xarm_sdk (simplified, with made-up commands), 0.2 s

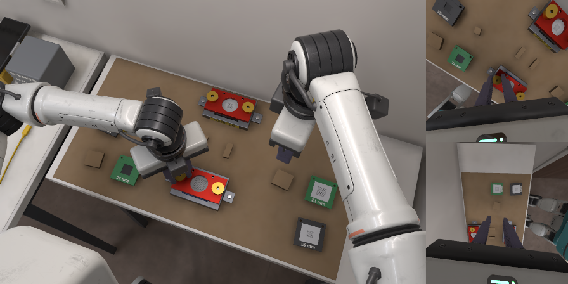R 530 -60 197, 0 0 -100, -100 -6 1, 35. L 422 120 45, 0 0 -100, 82 -57 0, 24. Camera 252 -98 844, 31 22 -92, 51 -86 -4
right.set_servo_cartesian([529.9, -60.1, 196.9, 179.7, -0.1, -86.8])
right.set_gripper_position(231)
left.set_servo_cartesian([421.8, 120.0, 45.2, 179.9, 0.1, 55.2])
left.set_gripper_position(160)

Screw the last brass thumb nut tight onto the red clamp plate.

right.set_servo_cartesian([529.8, -60.0, 196.9, 179.7, -0.1, -86.8])
left.set_servo_cartesian([421.8, 120.0, 44.2, 179.9, 0.1, 27.6])
left.set_gripper_position(86)
